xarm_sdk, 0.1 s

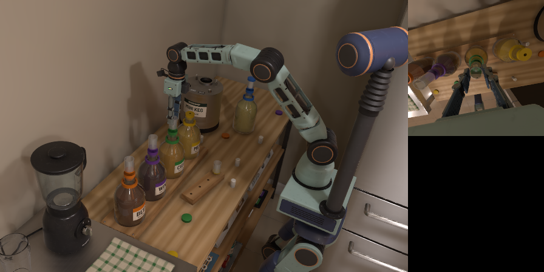R 612 48 306, 1 1 -100, 9 -100 -1, 34. Base. Camera -106 1317 1219, 34 -75 -56, -88 -47 9
arm.set_servo_cartesian([611.6, 48.3, 306.2, -179.6, -0.6, 4.9])
arm.set_gripper_position(208)
base.move(0.0, 0.0, 0.0)

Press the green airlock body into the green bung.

arm.set_servo_cartesian([611.8, 49.3, 283.9, -179.6, 0.3, 4.8])
arm.set_gripper_position(159)
base.move(-0.1, 0.2, 0.0)
